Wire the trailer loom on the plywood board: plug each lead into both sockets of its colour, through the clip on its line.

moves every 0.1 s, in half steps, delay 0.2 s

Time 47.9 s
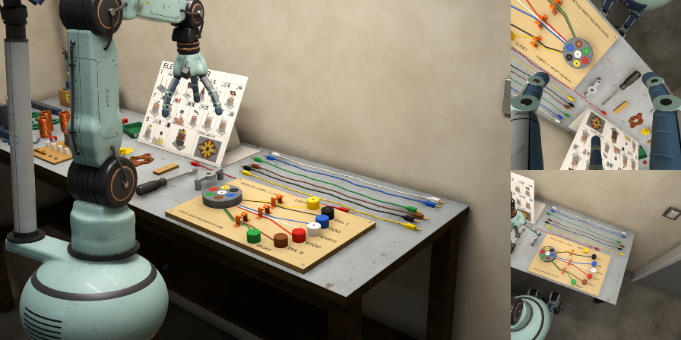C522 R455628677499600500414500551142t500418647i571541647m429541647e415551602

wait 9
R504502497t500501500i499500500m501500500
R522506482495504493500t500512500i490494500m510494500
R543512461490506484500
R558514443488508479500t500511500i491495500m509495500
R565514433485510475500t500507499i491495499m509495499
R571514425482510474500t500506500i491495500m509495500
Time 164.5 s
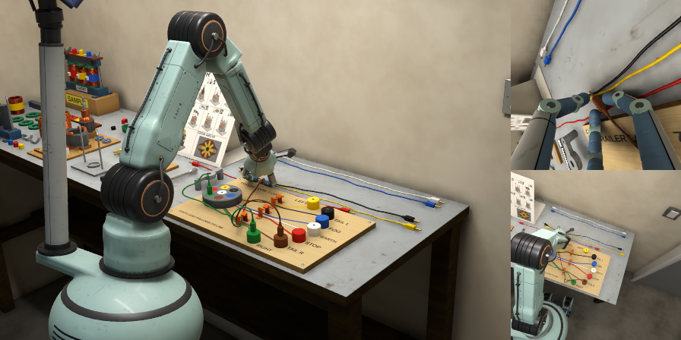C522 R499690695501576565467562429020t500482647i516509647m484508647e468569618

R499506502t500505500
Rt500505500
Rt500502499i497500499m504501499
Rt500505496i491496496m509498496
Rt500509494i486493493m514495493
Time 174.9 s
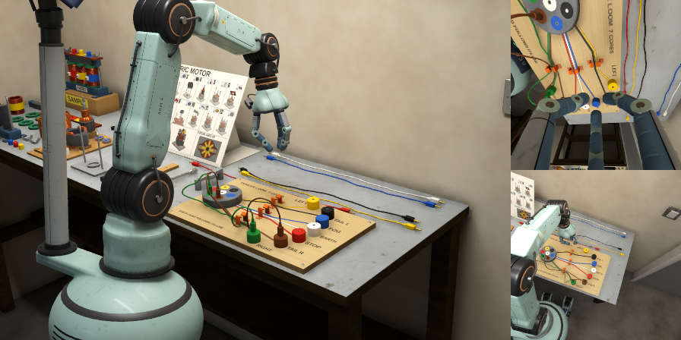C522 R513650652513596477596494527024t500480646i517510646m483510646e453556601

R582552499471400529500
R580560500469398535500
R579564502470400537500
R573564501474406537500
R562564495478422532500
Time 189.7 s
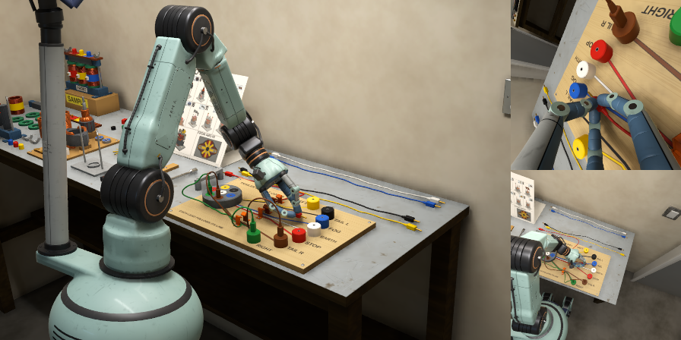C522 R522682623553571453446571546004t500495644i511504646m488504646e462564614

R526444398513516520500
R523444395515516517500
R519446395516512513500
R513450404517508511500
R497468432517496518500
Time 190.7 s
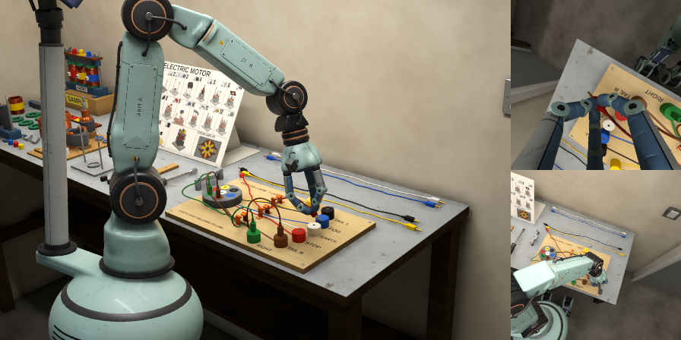C522 R527663584517596477428528564004t500495644i511504646m488504646e446552588

R494516536542482556500
R516514541545492570500
R528518542547496575500
R528522537545498570500
R518528525532498548500
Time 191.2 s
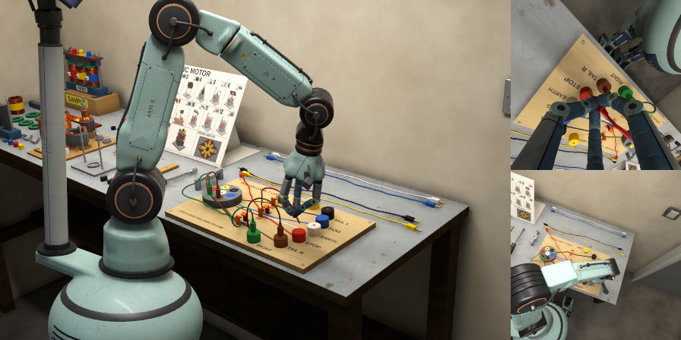C522 R520667594473596512416471546004t500495644i511504646m488504646e466557588

R508534512518498525500
R500528504507500509500
R499520502
hold
R500504500500500500500
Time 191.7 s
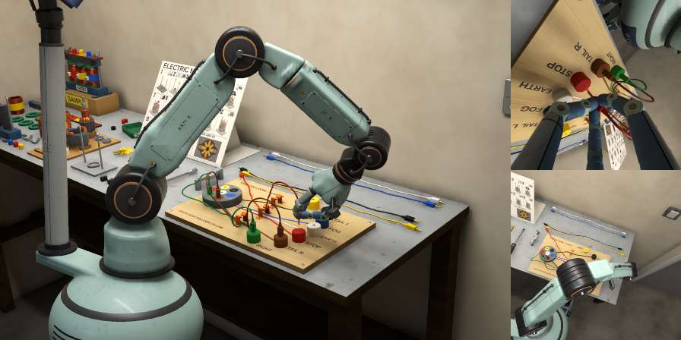C522 R524673600440574532434432532004t500495644i511504646m488504646e493573585

hold
hold
hold
R500504500499500502500
R501508498497500503500
R501510498
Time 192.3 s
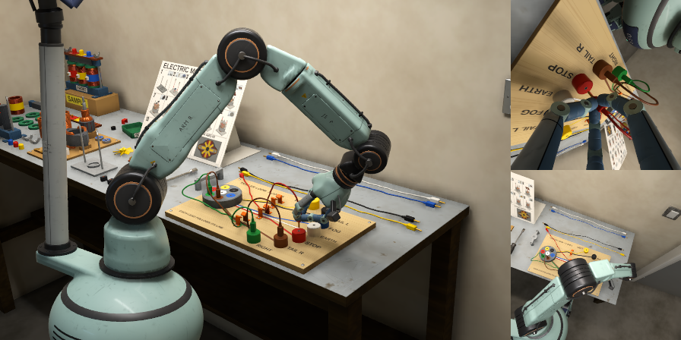C522 R524675600440573532434432532004t500495644i511504646m488504646e494573585

R498510499
R497510501
R500510500
R500510500
R500512500
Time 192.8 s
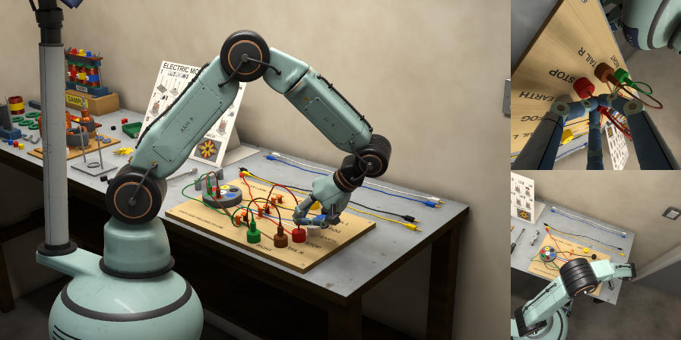C522 R524677600439573531435432533004t500495644i511504646m488504646e496575585

R500512500
R500514500
hold
hold
R500500500t500504498i488493494m513495494
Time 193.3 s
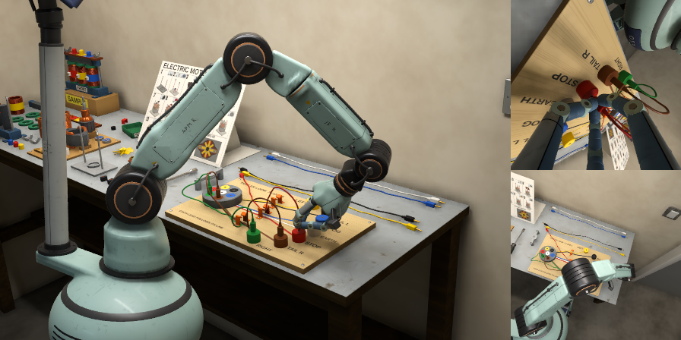C522 R524680600439573531435432533004t500495644i511505646m488505646e497576585

R498494499498500495500t500502499i495497497m505498497
R497488501493500486500t500499500i500501500m499500500
R495480502487500478500t500497500i502502500m498502500
R492476503481500466500t500495500i504503500m497503500
R491478505478500459500t500490501i506505500m495505500
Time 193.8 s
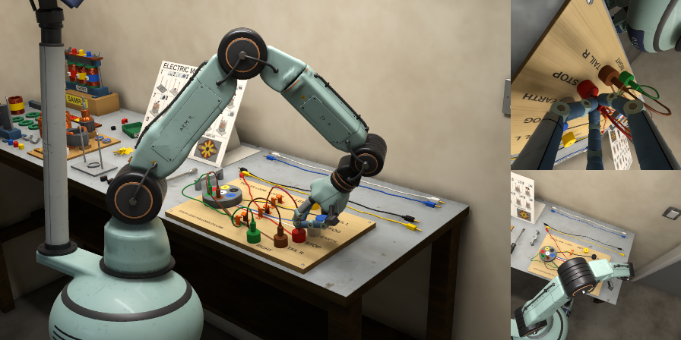C522 R523678600447580528429440536007t500494644i513505647m486505646e491571587

R490480509478500454500t500490502i504504500m495505500
R489484506477500456500t500492502i502503500m499502500
R491488505479500461500i500501500
R493492506482500469500t500498501
R497496503490498483500t500498500
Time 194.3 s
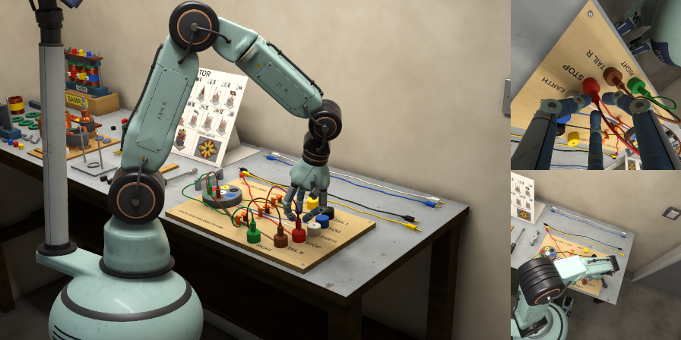C522 R522674601480597511414477545022t500483646i517509646m482510646e470559590

Rt500499500
R500502500500500500500t500499500
hold
Rt500504500i496498500m504498500
R500502500
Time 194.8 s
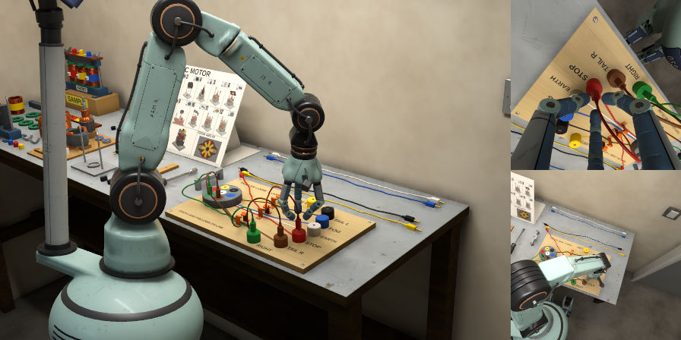C522 R522673601490599505411489545022t500481646i517509646m484509646e461556590

R500504500500502500500t500504500i496498500
Rt500504500i496498500m504498500
R498502499t500504500i496498500m504498500
R500502500t500504500i496498500
R500504500t500504500i496497500m504498500
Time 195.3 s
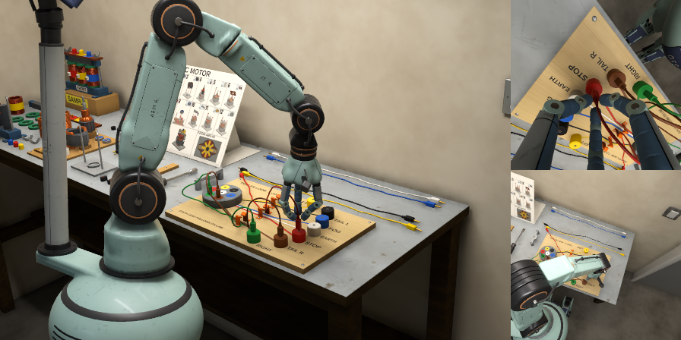C522 R521674602490599505412489546012t500486646i512507647m488507646e461556590

R500506500t500504500i496497500m504498500
R500508500t500504500i495497500m504498500
R500512500t500501500i498499499m501499499
R500516500t500505498i492495496m507496496
R500518500t500510495i487492492m513493492
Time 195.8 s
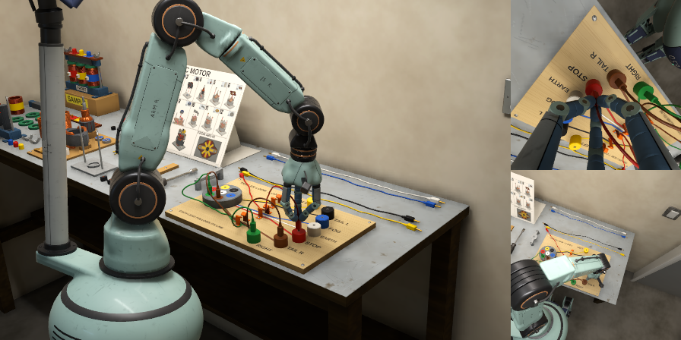C522 R521675601491599505412489546004t500491647i508505648m491505647e461556591

R500518500t500512494i484490491m516491491
hold
hold
R500504500t500509495i487492492m513493492
R500496500t500501498i496497496m505498496
R500486500t500492500i506503499m495503499
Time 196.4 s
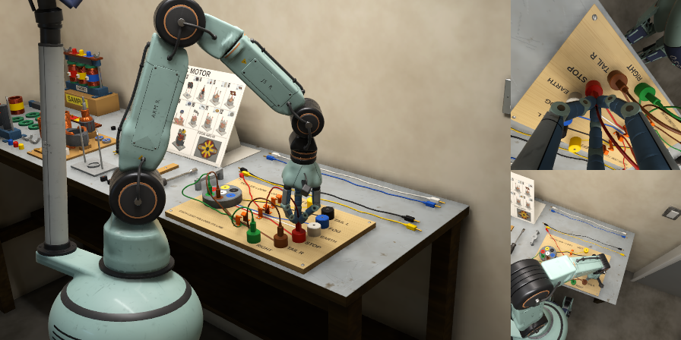C522 R521676601490599505412489546002t500492647i508505647m492504647e463556591

R500472500t500489500i509505500m491506500
R501458498t500489501i511506501m489506501
R502450494t500494500i507504501m493504501
R504434495500502500500i503502500
R505424498503506499500
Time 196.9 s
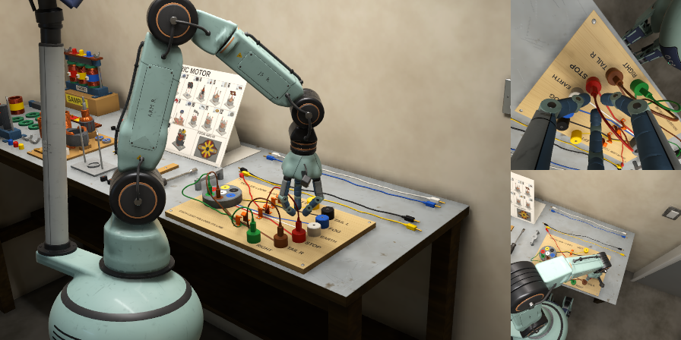C522 R522669601491599505412490546022t500481647i516509647m484509646e459555590

R499426513505522498500
R495436533508542497500
R491454559514564497500
R487468579520582499500
R484478588524590503500
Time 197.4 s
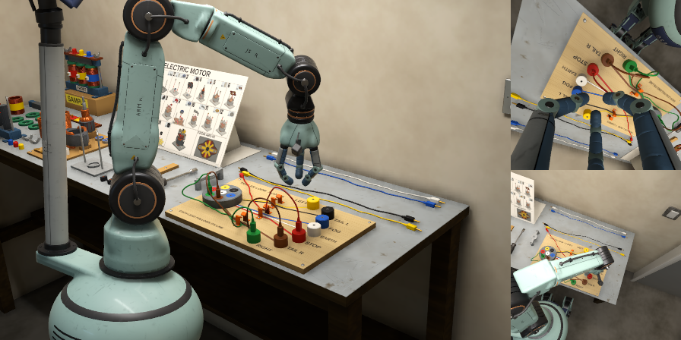C522 R522651606495599511425489565025t500480646i518510647m482510647e448552588

R482482592529594509500
R478488591530592516500
R476494592531592524500
R466504590530590534500
R456512586528588542500
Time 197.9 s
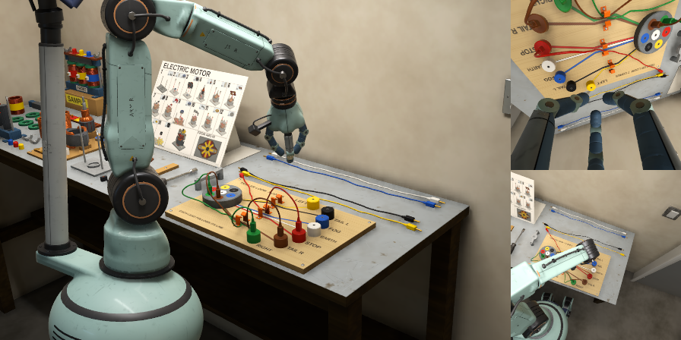C522 R517645631506594533501467594025t500480646i518510647m482510647e438551585

R448520585526586547500
R447524582525584551500
R444526585522586558500
R446526584516584561500
R450530586513584564500
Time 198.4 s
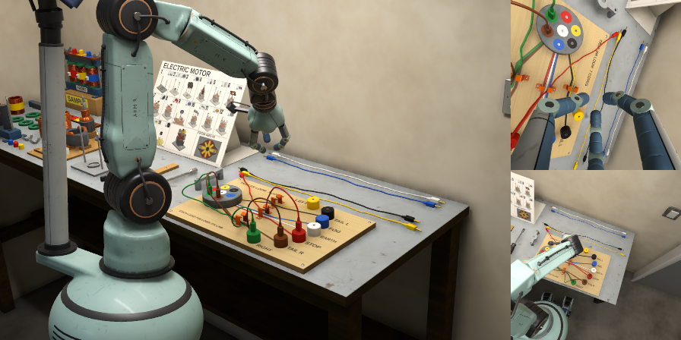C522 R504649655502587550581469550025t500480646i518510647m482510647e437551584

R455536583510584565500
R464544584507586568500
R468552584504588571500
R473556582500588569500
R477556579499588566500
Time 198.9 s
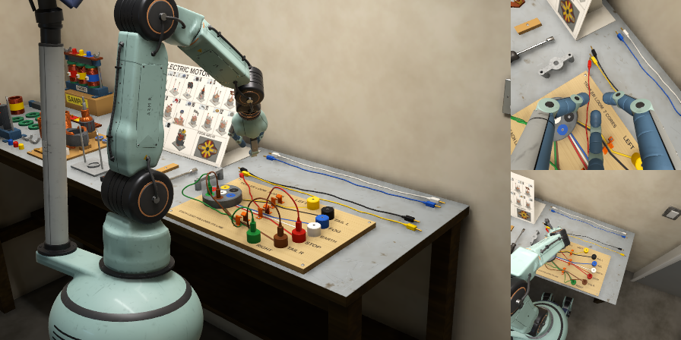C522 R491658678495581558592526472025t500480646i518510647m482510647e446553591

R478556575497582561500
R478558569496574557500
R484558554498556542500
R491556539498536525500
R494552526499520513500
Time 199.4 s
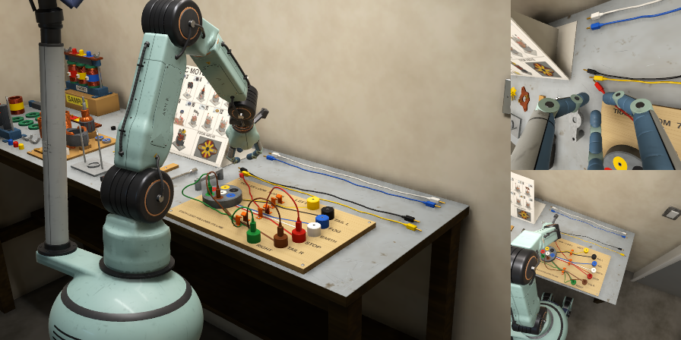C522 R485673698492580560523560423025t500480646i518510647m482510647e456560608

R498544514
R499530508500500500500
R498520504
hold
R500504500
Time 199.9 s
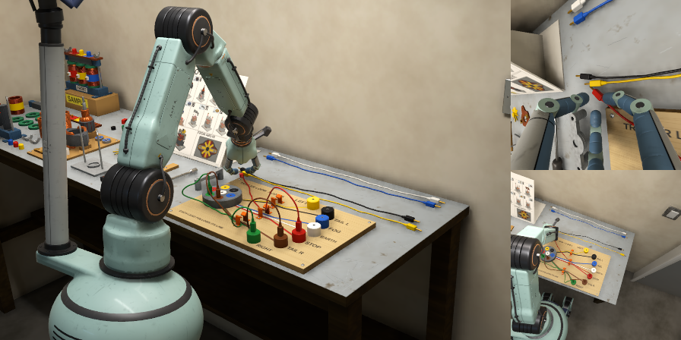C522 R484685704493580560508560421025t500480646i518510647m482510647e461566619

hold
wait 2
R499502502
R500504506503498499500
R499506508
R499506508502498501500
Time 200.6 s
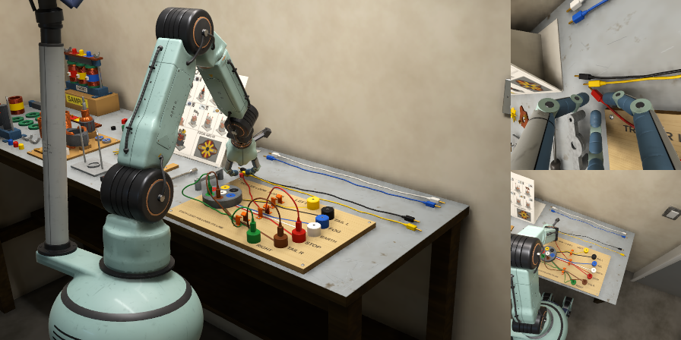C522 R483686704493580560508560421025t500480646i518510647m482510647e461567620

R499506508
R500506506500498500500
R500506506502496501500
R499506508
R499506508503498499500
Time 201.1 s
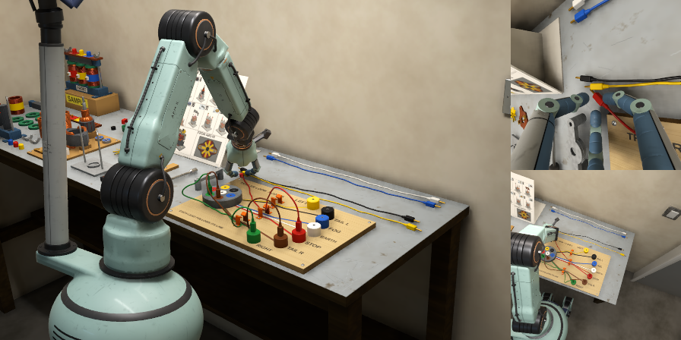C522 R483687706492579561510561422025t500480646i518510647m482510647e462568622

R499506508
R500508504
R500508500
R500508500
R500506500
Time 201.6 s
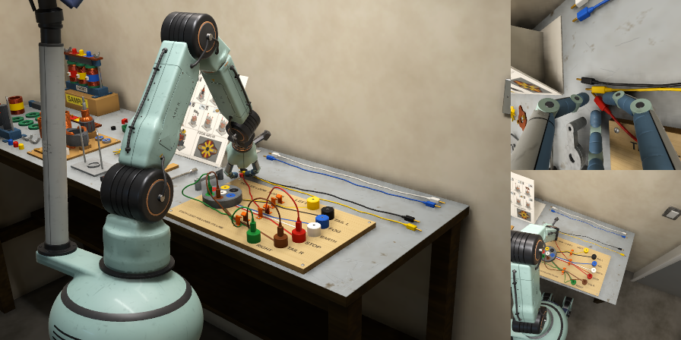C522 R483689708491578562512563423025t500480646i518510647m482510647e463570624

R500504500
hold
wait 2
Rt500504500i496497500m504498500
R500502500
R500504500t500504500i496497500m504498500
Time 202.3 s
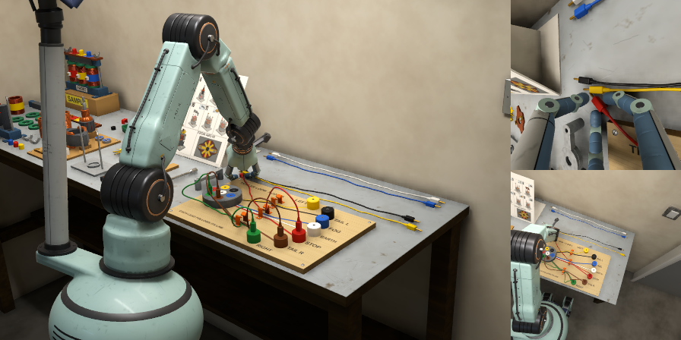C522 R483690708491578562511563423025t500480646i518510647m482510647e464571624

R500504500t500504500i495498500m505497500
R500504500t500504500i495498500m504498500
R500504500t500504500i495498500m504498500
Rt500504501i500501500m500501500
Rt500504500
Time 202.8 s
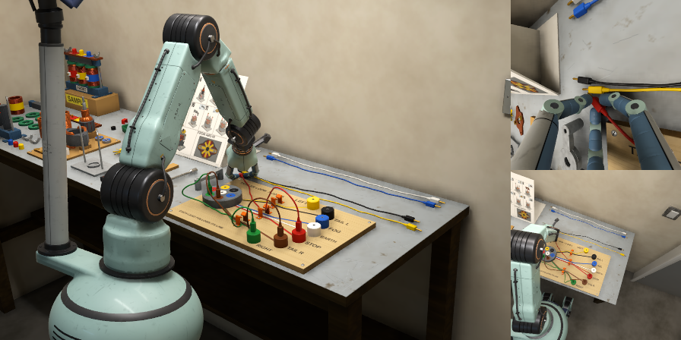C522 R483691708491578562512563423012t500487646i512506647m487506647e464571625

hold
Rt500503498i492497497m508497497
Rt500506496i486493494m513494494
Rt500509494i483491491m517492491
Rm515493492
Ri484494491m515494492
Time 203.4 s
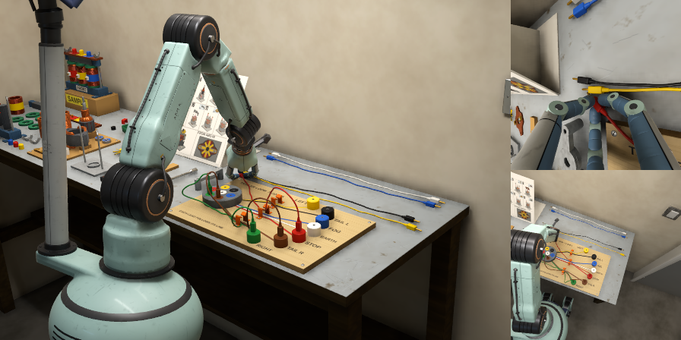C522 R483691708491578562511563423008t500490646i512505647m488505647e464571625

Rt500508496
hold
R500500500
R499486497499498502500
R498470495498498504500
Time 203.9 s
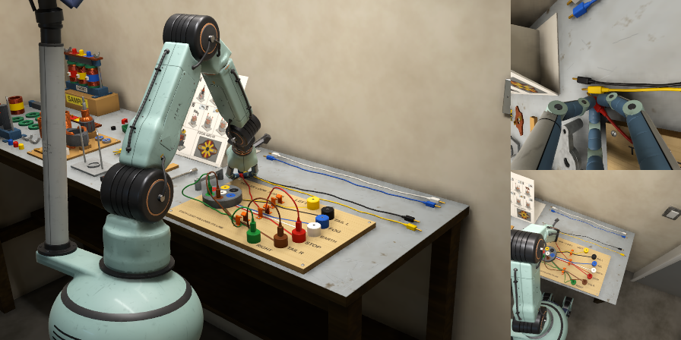C522 R483691708491578562512563423007t500491645i511504647m488504646e464571625

R494458489495496511500
R487456478491494518500i484494491m516495492
R483458467480490518500
R478460463469488518500
R475462462458488509500
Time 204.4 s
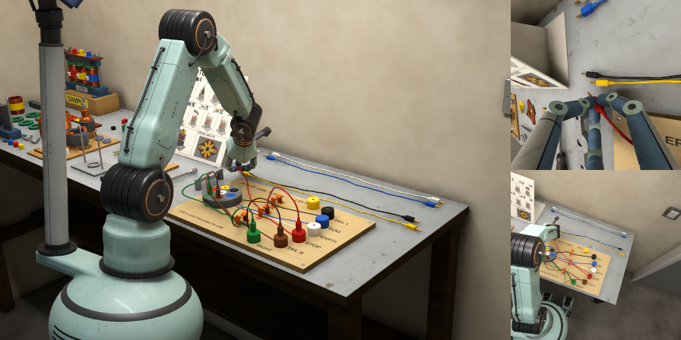C522 R480682704481580557509559420006t500492645i511504647m488505646e462566618

R473464461450486497500
R472466458445488482500
R469464455441490470500
R472468446435490463500t500506497i483495491m517495491
R478474437430490461500
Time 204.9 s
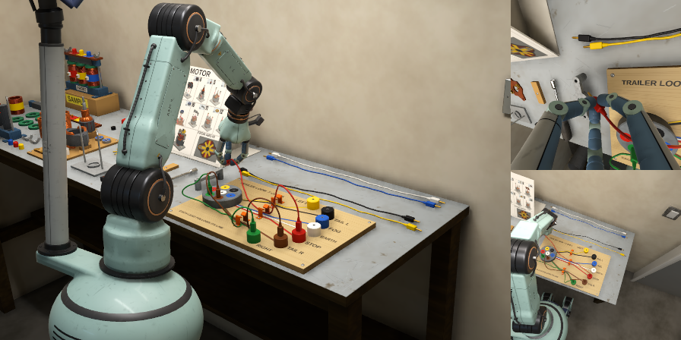C522 R474674692478595521518525405006t500492645i511504647m488505647e457563616

R481484436424490465500
R475494440421490472500
R469510459433494479500
R469522476452496485500
R477530488473498493500
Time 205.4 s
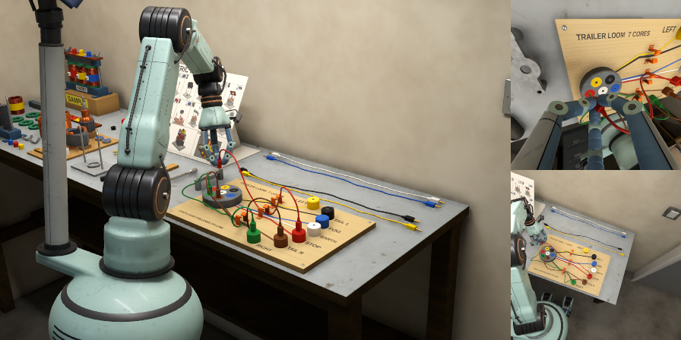C522 R469667674511590457524456413006t500492645i511505647m488505647e450568626

R487532495
R496526500496500500500
R497516501
R498510499
Rt500505498i483496491m517496491
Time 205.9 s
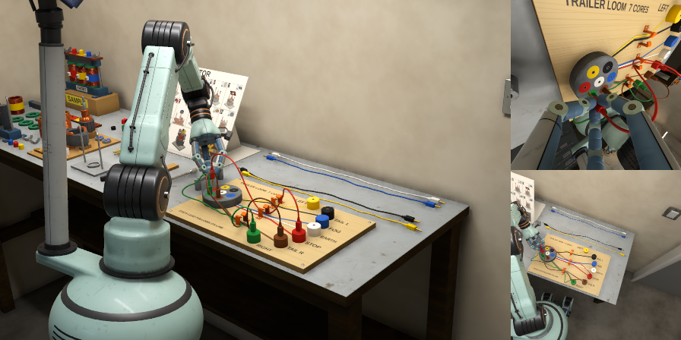C522 R465674670518576437521435427006t500492645i511505647m488505647e448577638

R500500500
hold
R500500500503500499500
R502502496509500499500
R500502494515500500500
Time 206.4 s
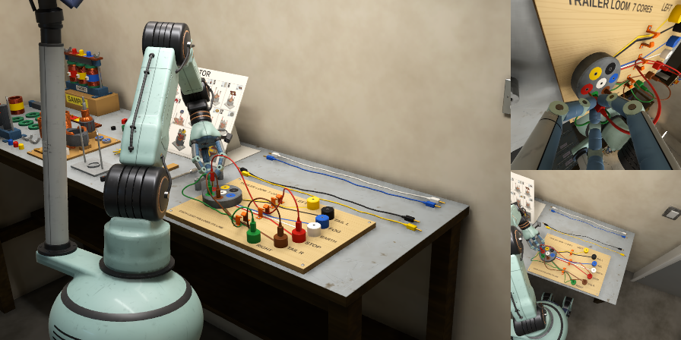C522 R464675670518576437521435427006t500492645i511505647m488505647e448577639

R500504494513500499500t500504498m518496491
R501508498
R501512503
R500512500
R501510498i482496490
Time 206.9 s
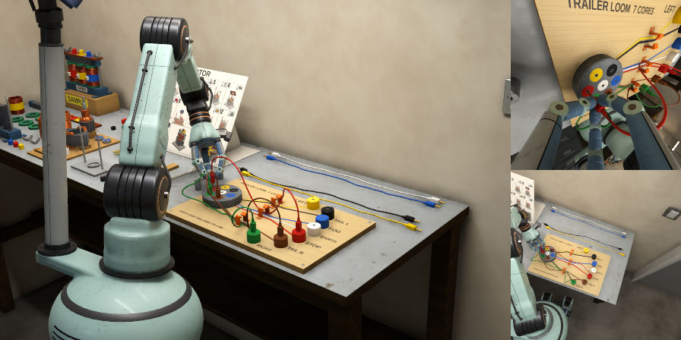C522 R465676669518581444520441422006t500492645i511505647m488505647e447574635

R500512500
R500514500m518495490
R500514500
R500510500
R500506500t500502499
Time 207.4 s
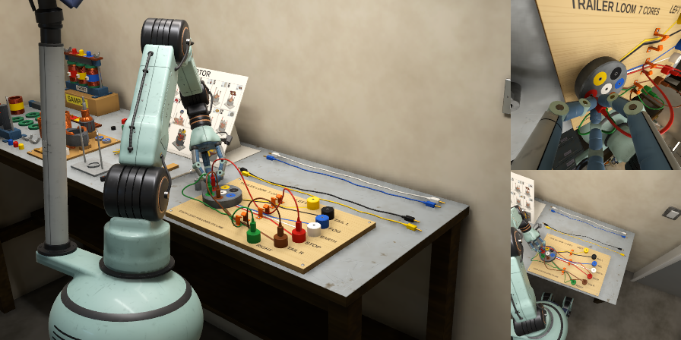C522 R465679670518581444520441422006t500493645i511506647m489506647e448575636

hold
hold
R500500500502500501500i489497495m511497495
R500494500504500502500t500501500i498499499m502499499
R501488498511498505500t500498500i501501500m499501500
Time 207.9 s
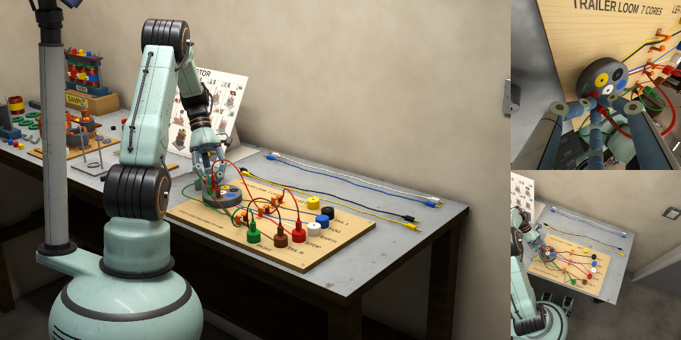C522 R465680670518581444520441422006t500493645i511506647m489506647e448575637

R502482496521498506500t500496500i503502500m497502500
R501478492530500510500t500492500i505504499m495504499
R502478490536500512500t500492501i505504499m495504499
R502482490538500513500t500493501i503502500m498502500
R502486490538500513500t500496501
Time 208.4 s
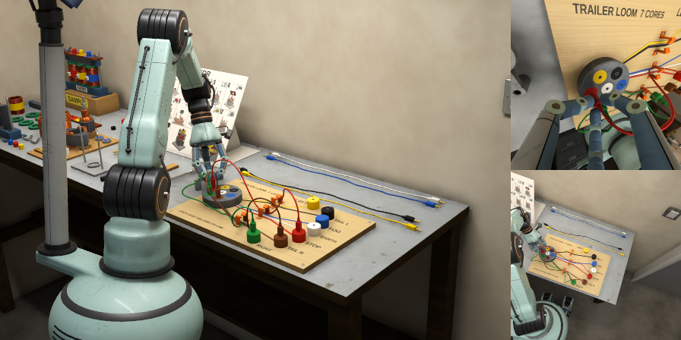C522 R465676669512592464525462411018t500486645i516509646m484509646e448565623

R503490493534500512500
R502492494527500509500
R502496496516500504500
hold
hold
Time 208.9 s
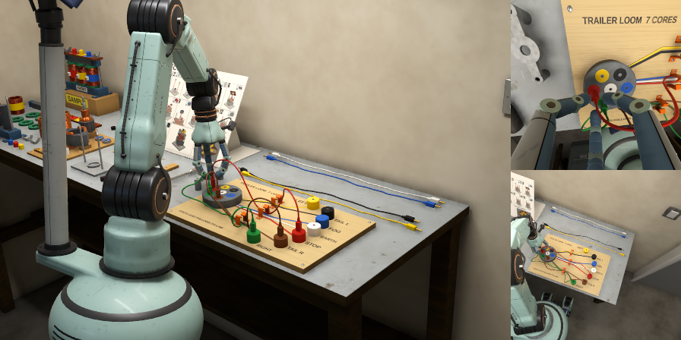C522 R465673668503599490527489404022t500482646i517510647m483510647e448558608

hold
R500502500497500501500t500504501i495497500m505498500
R500504500
R500504500t500505500m505498500
Rt500506500i495497500m505497500
R500502500t500506500i495497500m505497500
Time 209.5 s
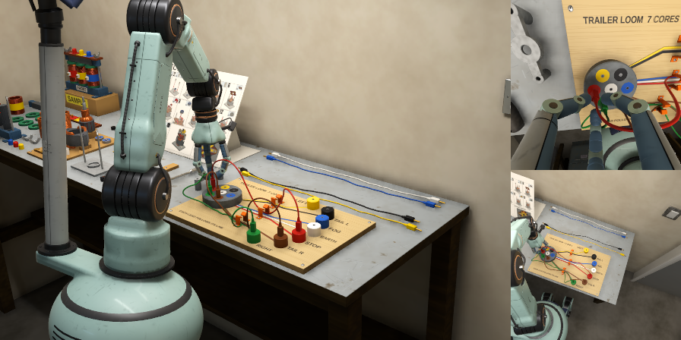C522 R465674668503599490527489404017t500484647i514508647m485508647e448557607

R500504500t500505500i495497500m505497500
R500506500t500506499i495497499m506497499
R500510500t500500499i499499499m506497499
R500512500t500503499i495497498m504498498
R500516500t500507496i490494494m509495494
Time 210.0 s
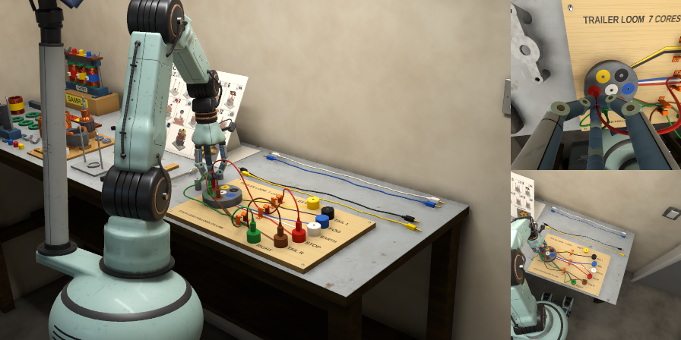C522 R465674668503599490527489404004t500491647i509505647m491505647e448558608

R500520500t500512494i484491491m514492491
R500520500t500512494i484491490m515491490
R500518500
hold
hold
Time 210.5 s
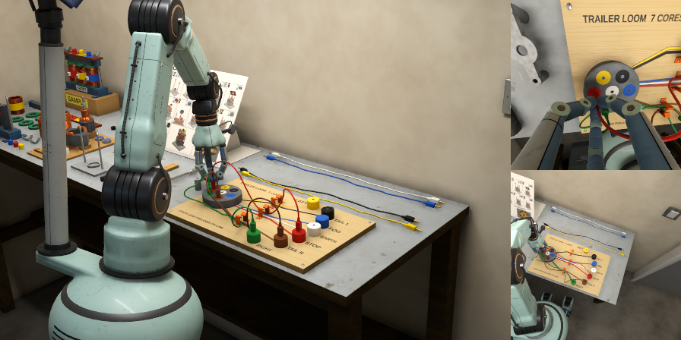C522 R465676668503599490527489404002t500493646i509505647m491505647e448558609

hold
hold
R500504500t500509495i485491491m514492491
R500496500t500502497i493495495m507496495
R500486500t500492500i503502499m496502499
R501472498t500488501i508505500m491505500
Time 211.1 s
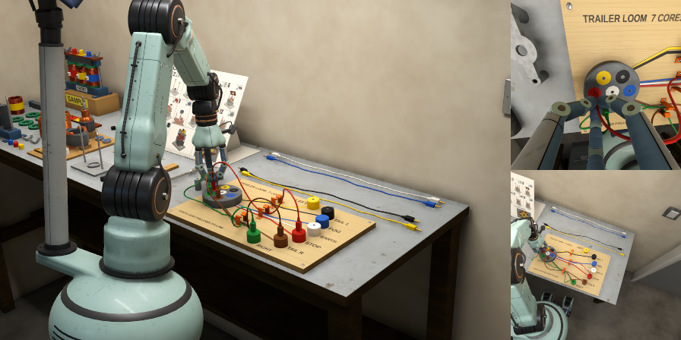C522 R465676668503599489527489404002t500493646i509505647m492505647e448558609

R501454492t500487501i510506500m490507500
R504442484500498500500t500493501i508504501m493505501
R512424481500494500500
R521416480498486499500i501500501
R540424486498468499500
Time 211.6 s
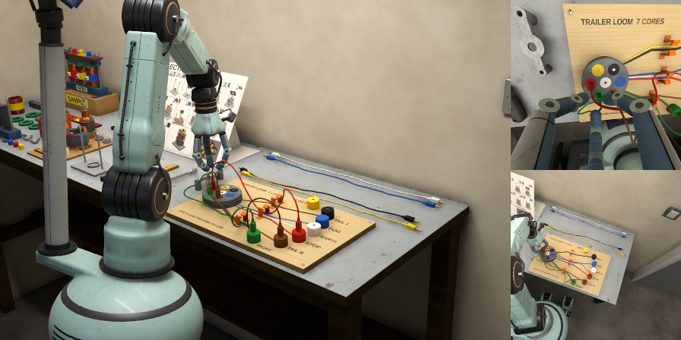C522 R466662665503599490529490405025t500480647i517510646m483510646e446554599

R564438491496450498500
R585458493495430496500
R600474493491416494500i500500499
R607480492487412495500
R607484492485412494500
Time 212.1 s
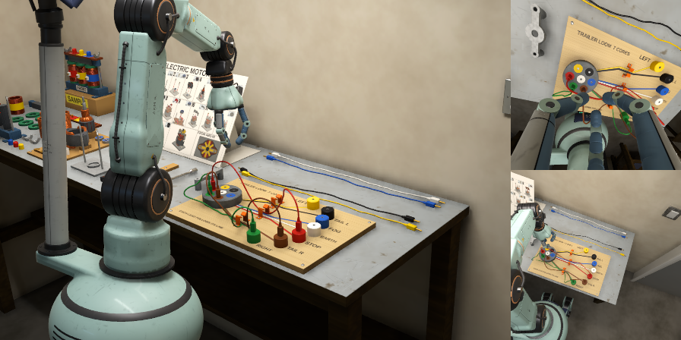C522 R483648662509599491568487428025t500480647i518510647m483510646e445553594

R610490491480408496500
R610500491477408499500
R613510492471406501500
R613516494469408502500
R615520493468406504500
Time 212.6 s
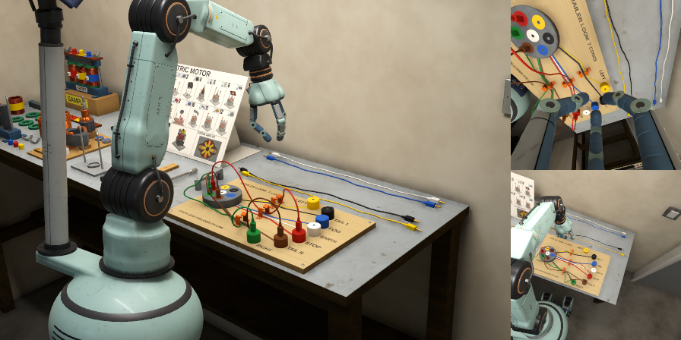C522 R513645660519597487598481505025t500480647i518510646m483510646e451556600

R613522492467406506500
R613520492464406509500
R614522495461406510500
R616526495461406510500
R612530496461406512500
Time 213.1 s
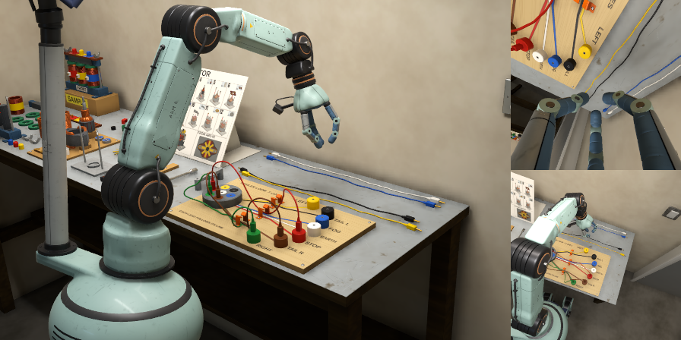C522 R544650657528593478557503582025t500480647i518510646m483510646e466564611

R611536498457406515500
R608544499456408517500
R606550500455408516500
R604552499454408518500
R601552502452410517500
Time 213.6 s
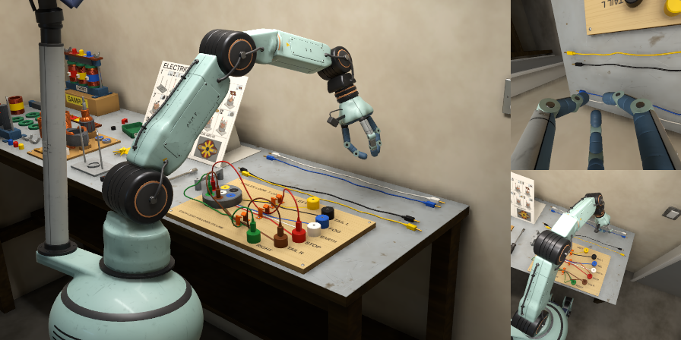C522 R575659656536588471472540587025t500480647i518510646m483510646e485580620

R596554502455416516500
R583556503462432513500
R566556501474450507500
R547552502484470502500
R532546502494488500500
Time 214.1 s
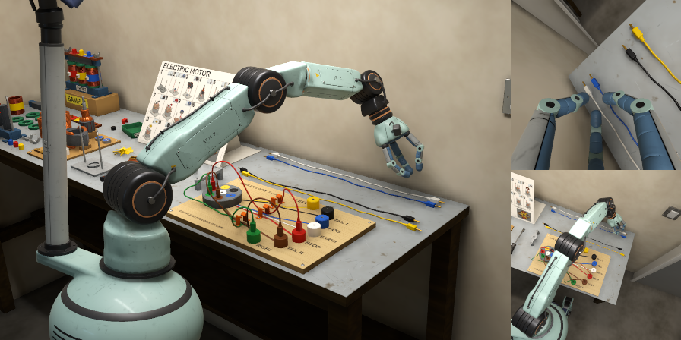C522 R602675656546582468418554521025t500480647i518510646m483510646e503608626

R518534503498496499500
R510522502
R504510502
hold
R500502500
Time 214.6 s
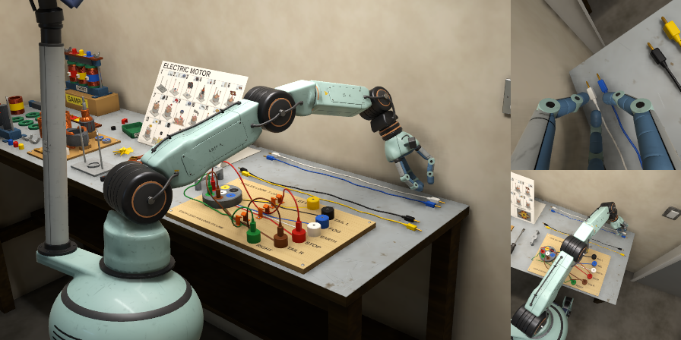C522 R607682656548582468417554514025t500480647i518510646m483510646e506617627

hold
Rt500502499m501499500
R507506494t500505498i496498498m505497498
R513514488501500498500t500501500i500501500m500499500
R513522488t500504499i495498498m505497498
R509522493t500507497i491495496m508495496
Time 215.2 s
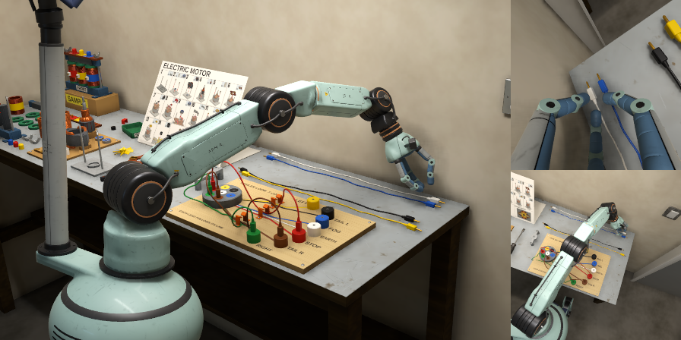C522 R608684655548581468417555514020t500483646i516509645m485509646e507618627

R505518498t500499500i500500501m499501501
R503514499
R507508494
R513502488
R517500485t500499501
